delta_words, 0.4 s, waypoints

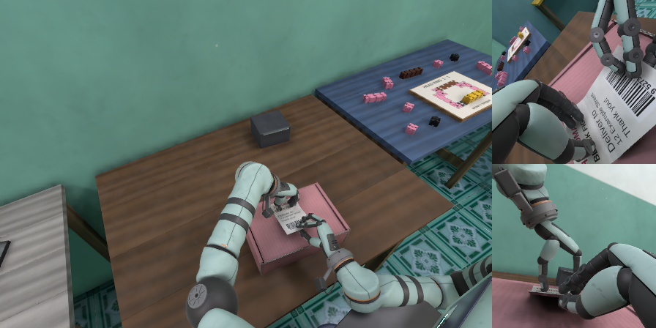R 114 659 348, -63 54 55, 14 -62 77, 3, tips 11 32 104, 18 43 106, 4 52 104. L 83 676 429, 0 100 0, -90 0 -43, 24, tips 12 -20 104, 18 -57 105, 4 -57 104. Base. Camera 768, -4 75 66, 100 5 0

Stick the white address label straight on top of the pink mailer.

R right 4 up 5 near 11 tipaway 0 open 27t503483500i500514500m500506501 L down 6 near 1 tipaway 0 open 2t501500500i500498500m500498501 B500500500
